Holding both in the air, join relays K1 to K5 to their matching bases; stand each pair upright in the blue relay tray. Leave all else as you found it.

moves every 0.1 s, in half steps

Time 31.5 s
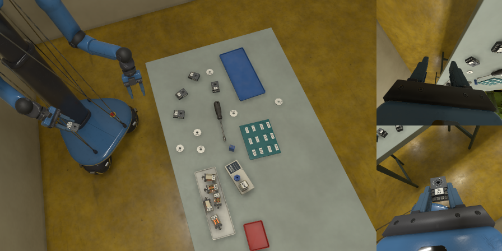C565 R327841403566574487478502402039e224787457 L408847446513587452596500526053e332807513

B544484509
B545484509
B545484509
B546484509
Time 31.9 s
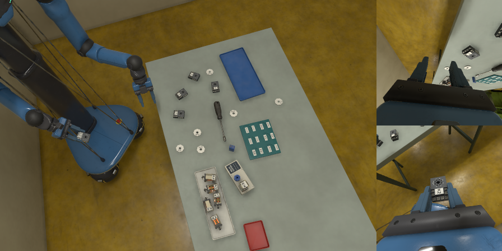C565 R343841388566574489481502402039e239787440 L423847433514587452596500529053e345807498

B546483509
B546483509
B546483509
B546484509
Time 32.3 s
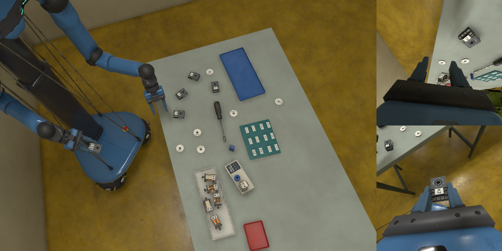C565 R360841373567574491484502401039e254787422 L439847421516587453595500532053e359807483

B545484509
B545484509
B545483509
B544484509
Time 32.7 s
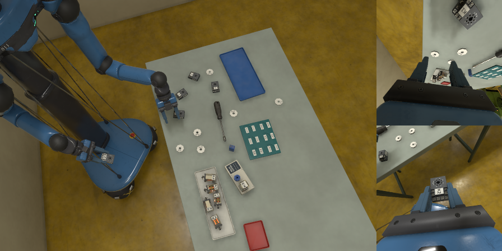C565 R377841360567574492487502401039e270787405 L455847409517587453594500534053e373807469

B544484508
B543484508
B542485508
B542485508
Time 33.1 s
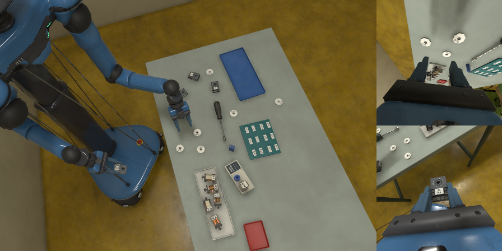C565 R394841346567574494489502401039e285787390 L470847398518587454593500537053e386807456

B541485508
B539486508
B538487508
B537486508
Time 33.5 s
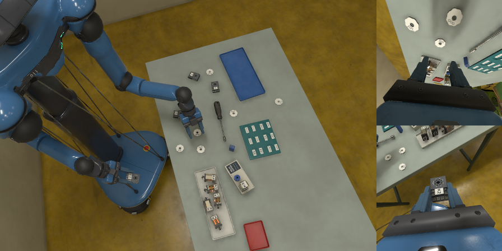C565 R409841335567574496492502400039e300787376 L484847389519587454592500539053e399807445

B536487507
B535488506
B533488506
B531488507
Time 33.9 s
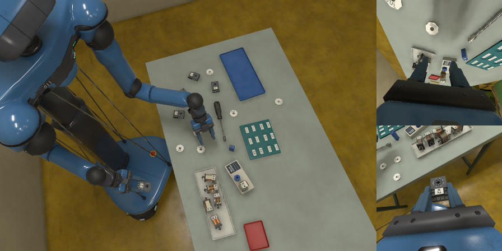C565 R423841325567574497494502400039e313787364 L497847380520587454591500541053e411807435

B530489506
B528490505
B526490505
B525491505
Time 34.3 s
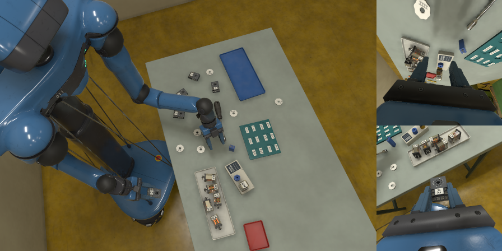C565 R435841318567574498496502400039e324787354 L508847374521587455590500543053e420807427

B523492505
B521492504
B519493504
B517494503
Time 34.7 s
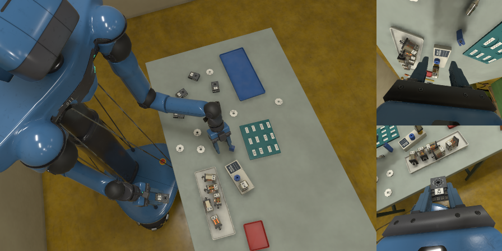C565 R443841312567574499497502400039e332787347 L516847369522587455590500544053e428807421

B515495503
B513495503
B510496502
B508497501
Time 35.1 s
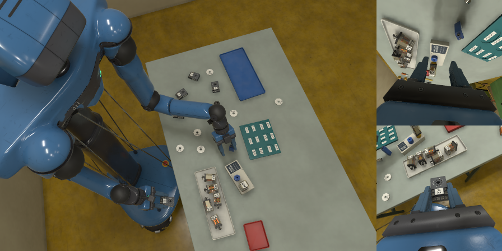C565 R449841309567574500498502400039e337787342 L521847367522587455589500545053e432807417

B507498501
B505498501
hold
hold
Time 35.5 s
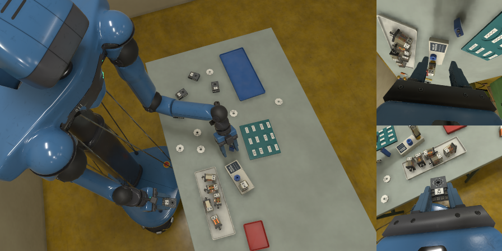C565 R451841307567574500498502400039e339787341 L522847365522587455589500545053e434807416

R498498501
hold
hold
hold
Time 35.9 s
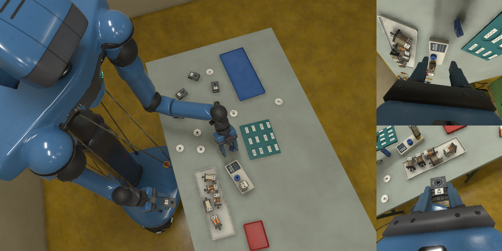C565 R450841308567574500498502400039e339787341 L522847366522587455589500545053e434807416

R503500501498496501500 L495502485
R503498508496490501500 L489502468
R504498513494482502500 L481504443
R508498516491474503500 L473504418
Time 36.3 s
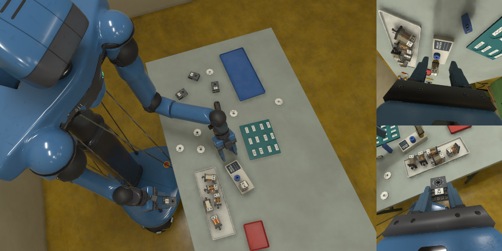C565 R451841309566575503506499400039e340788340 L520847358522587455589500545053e434807415

R509498520489470504500 L468506405
R511498521489468504500 L467506401
R511498521489466504500 L466506400
R510498522489466504500 L466506400
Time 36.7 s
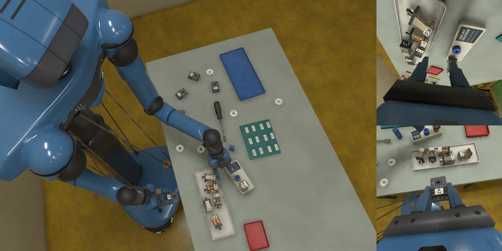C565 R453841314562577512530490405039e342791336 L513849336522587456589500545053e436806410

R508498523491468503500 L466506400
R510498522491468503500 L466506400500502500500
R509498520489468504500 L467508401
R508498518489472504500 L469510401
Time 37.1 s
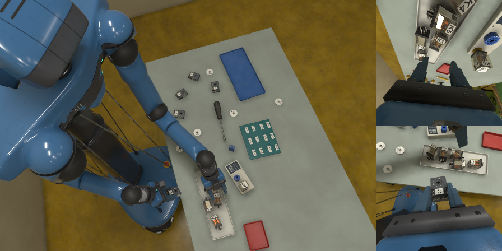C565 R455841319556580520553484417039e346794331 L506851314522587456590500544053e441804400

R504498513492480503500 L470516405
R503498508496488501500 L476522415
R501500504500494500500 L485524444
R501500502 L495520472
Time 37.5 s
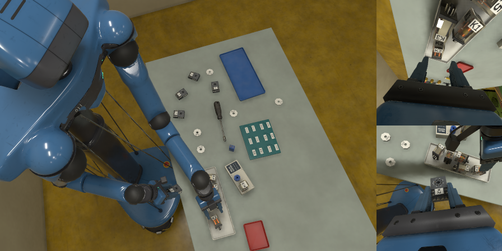C565 R456841320553582523562481423039e348796329 L501856296522587456590500544053e444800389

L499512492
hold
hold
hold
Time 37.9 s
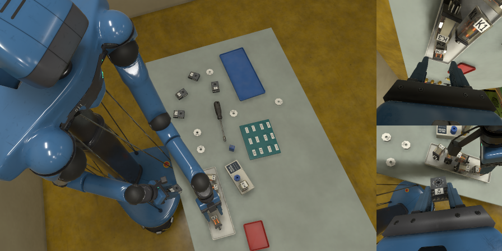C565 R456841321553582523562481423039e348796329 L501857295522587455590500544053e445800388

hold
L499512498
L501524496
L502536493
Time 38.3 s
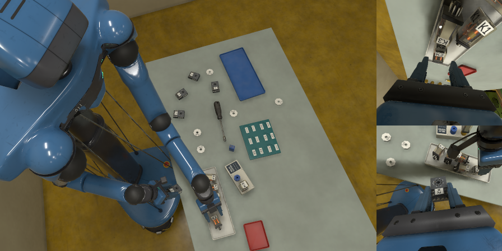C565 R456841321553582523562481423039e348796329 L501861294522587455590500544053e445799387

L503542491
L504540488
L503532491
L503518495
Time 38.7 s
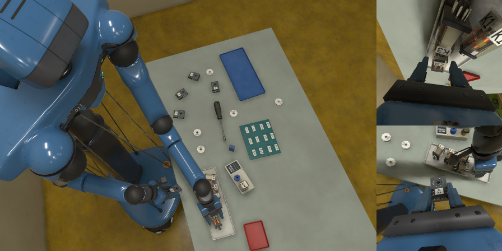C565 R456841321553582523562481423039e348796329 L502869292522587455590500544053e448797383

L502510499
L500504500
L500500500
hold
L500500500500500500460
L500500500500500500460
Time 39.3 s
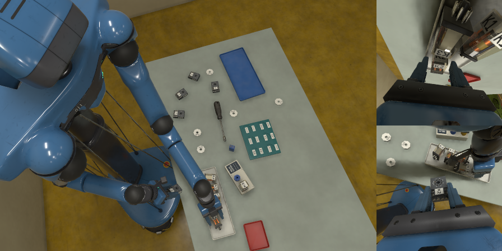C565 R456841321553582523562481423039e348796329 L502870292522587455590500544053e448797383

L500498500500500500460
L500498500
hold
L500500500500500500460
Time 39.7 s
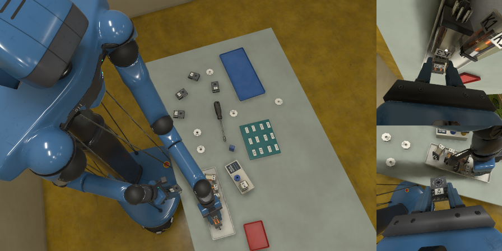C565 R456841321553582523562481423039e348796329 L502870292522587455590500544034e448797383

L500500500500500500490
L500500500500500500490
L500500500500500500490
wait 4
L500490500
R502500499 L500476500
R509500497 L501450504497496503500
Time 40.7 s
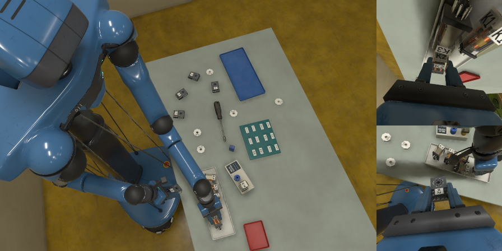C565 R456841321553582523562481423039e348796329 L502869292522587455590500544034e448797383

R521500493 L502430512496492508500
R544500485 L506426532492484513500
R562502477498500501500 L512430553487478519500
R575504473 L517438570484476522500
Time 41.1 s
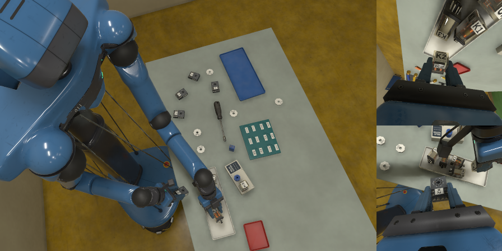C565 R465841317553582523562481424039e358801327 L503852299519586452583512554034e445801391

R582504473 L520442578482476523500
R578502474 L519446582480476522500
R568500475 L520448584479478518500
R549500482 L521450588476478517500
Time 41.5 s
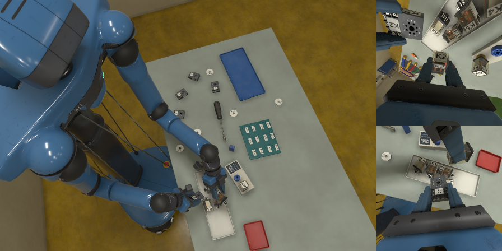C565 R483842312553582523562481424039e376806321 L507840317515580442570533564034e441805404

R528500489 L520452586475480515500
R511498496 L517464570480484509500
R502498499 L513476551484484510500
L507488527484462533500
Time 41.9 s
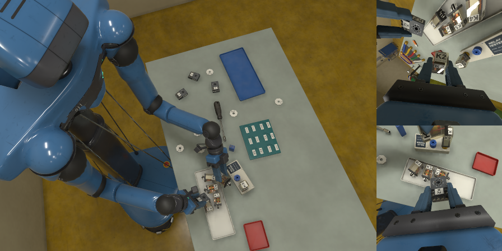C565 R486842310553582522562481424039e380807320 L511832332517572432557549566034e435807413

L503496508484438558500
L502500499483430569500
L502500499484428571500
L500498500484426571500
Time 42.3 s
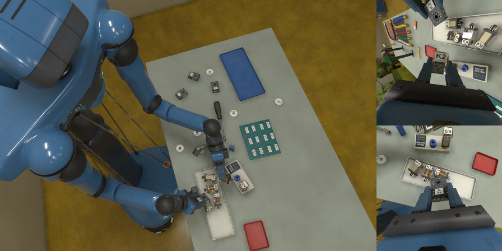C565 R486842310553582522562481424039e380807320 L511831333517571432490570570034e434807413

L500498500484426571500
L498500501482426572500
L500500500482426572500
L500498500484426571500
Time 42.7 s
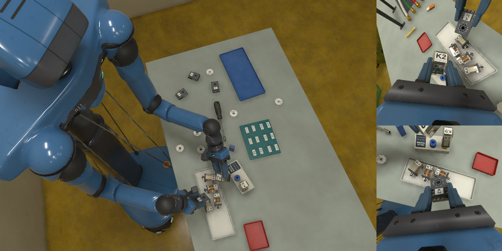C565 R486842310553582522562481424039e380807320 L511831333517571431422553535034e434807414

L500498500484426571500
L500498500484426571500
L500500500484426571500
L498500501483426569500
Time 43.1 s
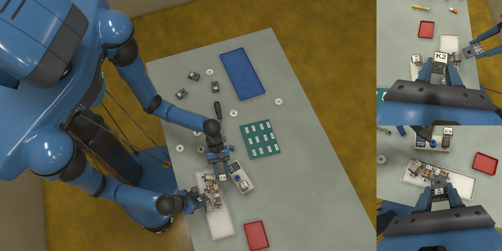C565 R486842310553582522562481424039e380807320 L511831333517571432402503478034e434807413

L499498504482432565500
L504490520485456543500
L512482540485480518500
L518474566479486505500
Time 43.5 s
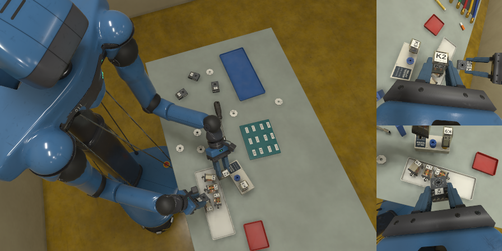C565 R486842310553582522562481424039e380807320 L513829338518568429420468449034e433807415

L522468585473486503500
L525466593472486499500
L526468595472486497500
L526470595472488492500
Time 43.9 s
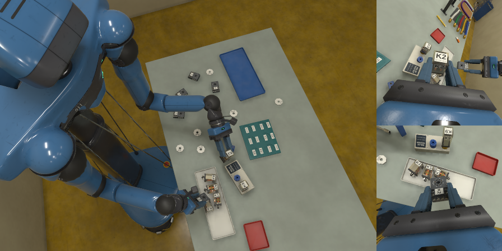C565 R486842310553582522562481424039e380807320 L518822358527552419426457448034e425807419

L527472594472488491500
L529474592473490488500
L524478585477490487500
L519484563484492491500
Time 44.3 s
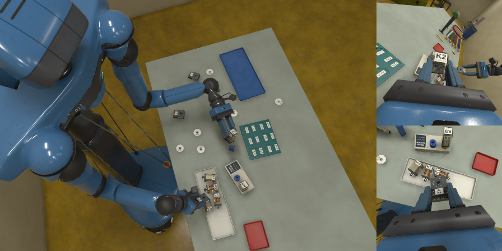C565 R486842310553582522562481424039e380807320 L522817376536534413426453451034e422807419

R501500502 L510492537491496492500
R504498511 L500498506
R510496524 L489504480
R519494544 L476510453
